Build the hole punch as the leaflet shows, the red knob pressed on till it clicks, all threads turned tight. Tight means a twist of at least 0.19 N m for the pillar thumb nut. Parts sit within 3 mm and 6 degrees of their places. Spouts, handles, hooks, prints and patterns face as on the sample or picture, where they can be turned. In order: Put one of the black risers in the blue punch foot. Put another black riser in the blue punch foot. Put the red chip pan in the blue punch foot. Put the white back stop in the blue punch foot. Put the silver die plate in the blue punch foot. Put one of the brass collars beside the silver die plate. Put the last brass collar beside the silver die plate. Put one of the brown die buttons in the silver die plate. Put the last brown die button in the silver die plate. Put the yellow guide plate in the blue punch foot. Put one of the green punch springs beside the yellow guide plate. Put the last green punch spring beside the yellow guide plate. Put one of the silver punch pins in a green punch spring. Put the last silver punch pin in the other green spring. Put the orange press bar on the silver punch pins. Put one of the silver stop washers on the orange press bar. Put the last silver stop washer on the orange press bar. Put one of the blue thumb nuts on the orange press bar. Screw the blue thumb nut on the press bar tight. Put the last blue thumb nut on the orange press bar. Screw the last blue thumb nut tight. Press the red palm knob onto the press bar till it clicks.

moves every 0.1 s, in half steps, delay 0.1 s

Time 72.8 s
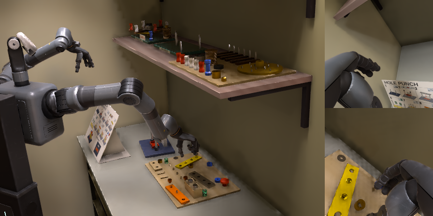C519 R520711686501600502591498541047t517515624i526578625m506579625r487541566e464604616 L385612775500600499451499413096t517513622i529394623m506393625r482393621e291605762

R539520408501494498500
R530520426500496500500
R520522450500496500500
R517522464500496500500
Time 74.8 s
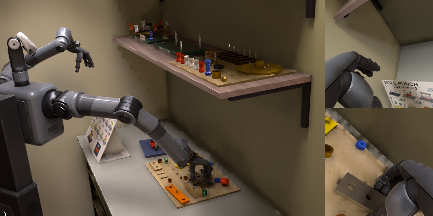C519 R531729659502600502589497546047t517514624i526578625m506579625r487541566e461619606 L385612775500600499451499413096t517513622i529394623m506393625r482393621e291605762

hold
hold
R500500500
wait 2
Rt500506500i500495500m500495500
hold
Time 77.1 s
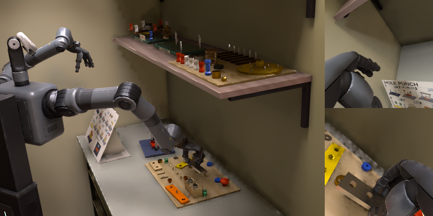C519 R523715674502600502591497542028t517527622i526569625m506573626r487541558e461606609 L385612775500600499451499413096t517513622i529394623m506393625r482393621e291605762

R450462588500508500500r500501498
R450462588500508500500
R449462590500506500500
R449460590500506500500
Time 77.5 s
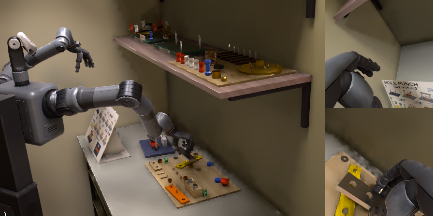C519 R512707692502600501593498536028t517527622i526569625m506573626r486542556e463605613 L385612775500600499451499413096t517513622i529394623m506393625r482393621e291605762

R450460588500508500500
R449460590500508500500e513506555
R450462588500508500500e511504558
R450462588500508500500e510508562
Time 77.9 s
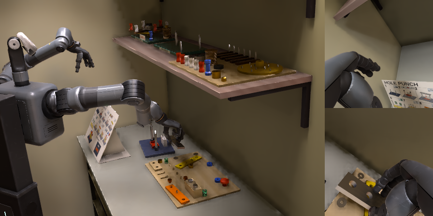C519 R501699712502600501595498531028t517527622i526569625m506573626r486542556e466607623 L385612775500600500451499413096t517513622i529394623m506393625r482393621e291605762

R450464588500508500500e507508569
R450466588501508498500
R450468588501508498500
R447472589502508501500
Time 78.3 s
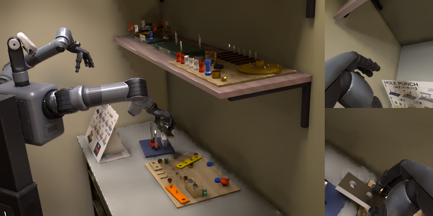C519 R490692731503600500597497524028t517527622i526569625m506573626r486542556e467609638 L385612775500600499451499413096t517513622i529394623m506393625r482393621e292605762

R447476589502508501500
R447478589500508500500e482508590
R451486584500508500500e473508588
R458500574501506498500
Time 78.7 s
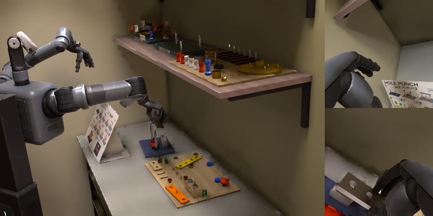C519 R479688751502600500598498518028t517527622i526569625m506573626r486542556e465612657 L385612775500600500451499413096t517513622i529394623m506393625r482393621e291604762

R469510552501504498500
R484514530
R494516509
R498506499500500500500
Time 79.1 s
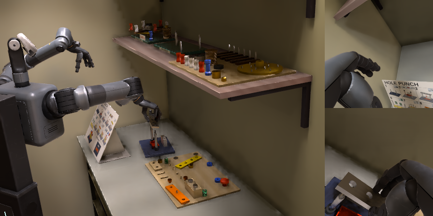C519 R473691762503600500599497515028t517527622i526569625m506573626r486542556e460615670 L385612776500600499451499413096t517513622i529394623m506393625r482393621e292605762

hold
Rt505533487i498478492m500476489
hold
hold
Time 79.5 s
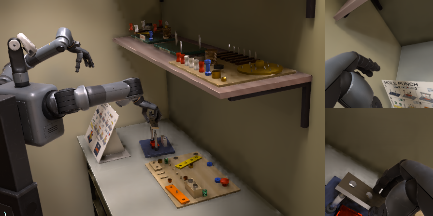C519 R473692761503600500599497515028t517527622i526569625m506573626r486542556e459616670 L385612775500600499451499413096t517513622i529394623m506393625r482393621e292605762

hold
Re494476509 Le500500500
R498496499e490452515
R497496501e485446522
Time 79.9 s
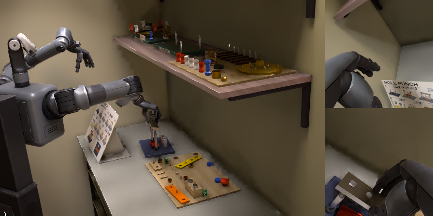C519 R473692761503600500599497515028t517526622i526569625m506573626r486542556e459614671 L385612775500600499451499413096t517513622i529394623m506393625r482393621e292605762

R497496501e480444522
R497496501e477448525
Re473448524
R498496499e470450527
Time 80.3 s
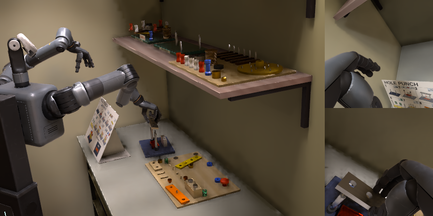C519 R473692762503600500599497515028t517526622i526569625m506573626r486542556e455603676 L385612775500600499451499413096t517513622i529394623m506393625r482393621e292605762

R496496499e466452527
Re460454529
Re464462525
hold
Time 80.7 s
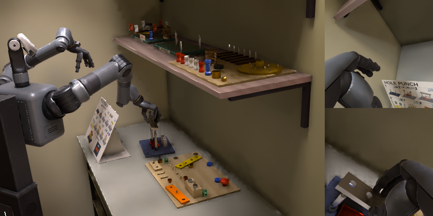C519 R473692762503600500599497515028t517526622i526569625m506573626r486542556e447592682 L385612775500600499451499413096t517513622i529394623m506393625r482393621e292605762

hold
hold
R503506497498496499500
R501514496496494499500e510516497
